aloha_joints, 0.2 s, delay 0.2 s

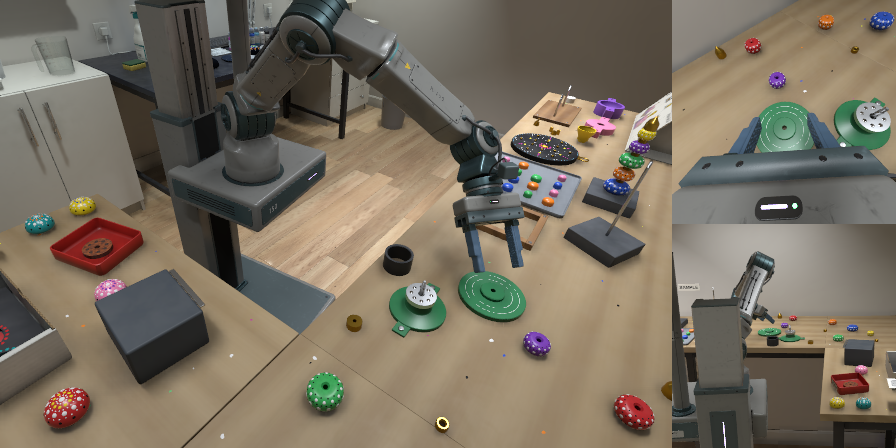R joints 31 45 43 96 -95 56 -71, 711 -137 73, 49 -55 -67, -74 -67 1, 66. Torso joints 451. Camera 675 -732 525, -35 72 -60, 88 47 6
[0.543, 0.782, 0.758, 1.667, -1.657, 0.985, -1.239, 0.60, 0.451]

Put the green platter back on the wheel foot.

[0.522, 0.835, 0.719, 1.655, -1.710, 0.966, -1.191, 0.60, 0.451]
